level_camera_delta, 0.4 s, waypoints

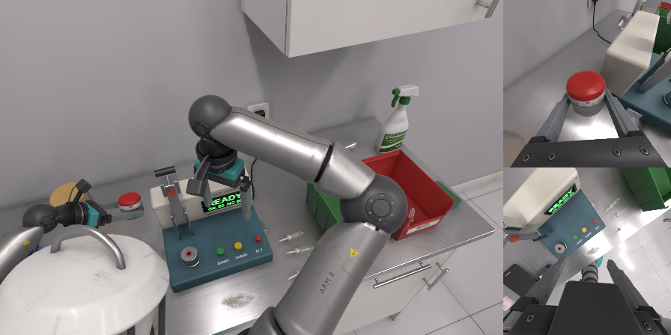R -72 499 377, 1 100 0, 91 -1 -42, 80. L -375 685 523, 55 61 57, 78 -14 -61, 61. Camera 791, -3 71 70, 100 4 0

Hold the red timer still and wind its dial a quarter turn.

R500500500500500500501 L491528610519451505494
